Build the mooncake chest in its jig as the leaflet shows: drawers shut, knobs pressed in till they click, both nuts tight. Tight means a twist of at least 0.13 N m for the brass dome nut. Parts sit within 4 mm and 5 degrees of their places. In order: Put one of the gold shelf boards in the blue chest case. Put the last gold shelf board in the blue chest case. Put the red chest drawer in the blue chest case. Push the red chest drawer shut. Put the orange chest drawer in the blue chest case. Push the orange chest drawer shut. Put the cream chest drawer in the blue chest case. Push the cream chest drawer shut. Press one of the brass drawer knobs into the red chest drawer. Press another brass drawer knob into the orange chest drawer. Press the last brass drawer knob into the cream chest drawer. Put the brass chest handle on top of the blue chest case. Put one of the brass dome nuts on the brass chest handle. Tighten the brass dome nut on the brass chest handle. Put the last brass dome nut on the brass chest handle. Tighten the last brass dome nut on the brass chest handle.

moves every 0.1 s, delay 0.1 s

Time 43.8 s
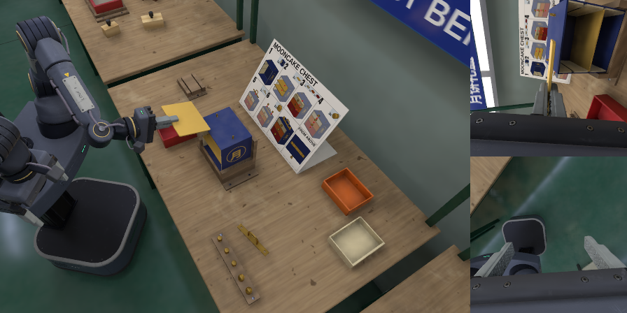C555 R395675340500600500483500402110e318631350 L457699418584522549480597489003e368643442

L505532463509500485500
L507537472507500488500
L508538485505500492500
L508533496503501496500
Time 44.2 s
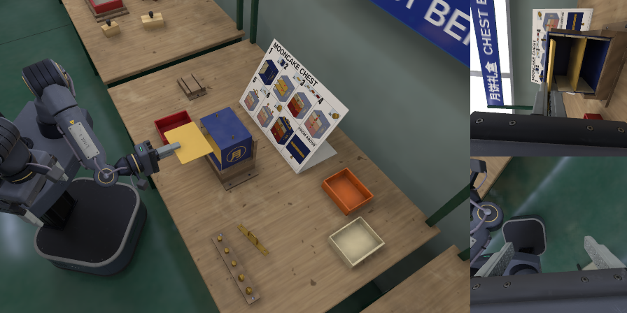C555 R395675340500600500483500402110e318631350 L460714405586502550498600499003e371662423

L505519501501501498500
hold
L499499501
hold
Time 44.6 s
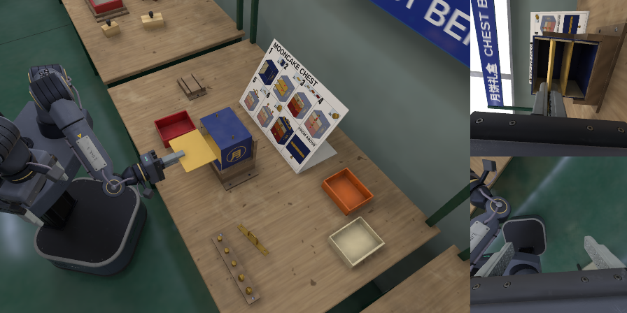C555 R395675340500600500483500402110e318631350 L461719405587500550500600500003e373666421

hold
hold
hold
L499499502
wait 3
L503499503
L506498505
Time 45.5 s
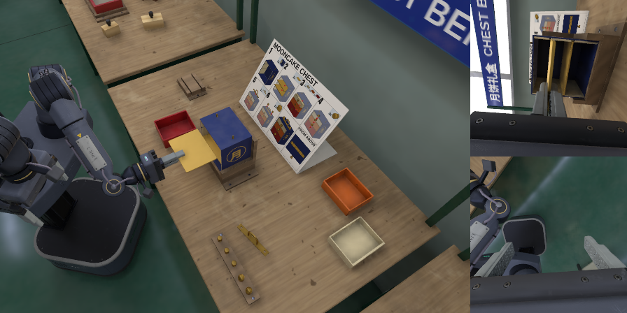C555 R395675340500600500483500402110e318631350 L461719405587500550500600500003e373666421

L509499507
L510499507
L512499509
L516499511
